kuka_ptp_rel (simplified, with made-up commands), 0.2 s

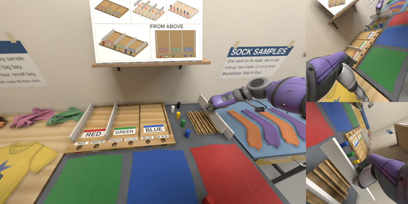R joints 105 101 -92 86 140 -50 -116, 417 -546 114, 46 -20 -87, 40 92 0, 3, tips 15 37 124, 23 55 125, 7 55 125, -10 42 56. L joints 56 99 -26 123 114 -53 -27, 400 300 203, 0 0 -100, -64 77 0, 96, tips 15 12 123, 21 -106 124, 4 -106 125, -13 -107 122. Torso joints 398. Base. Head -28 36. Camera 174 -41 493, 71 -38 -59, -47 -88 0

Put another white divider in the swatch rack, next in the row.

R: PTP_REL {A1 -1.37, A2 -0.33, A3 1.98, A4 5.92, A5 -4.06, A6 4.17, A7 6.39}
R: GRIP(0.0)
L: PTP_REL {A1 0.03, A2 0.07, A3 -0.05, A4 0.04, A5 0.05, A6 0.06, A7 -0.02}
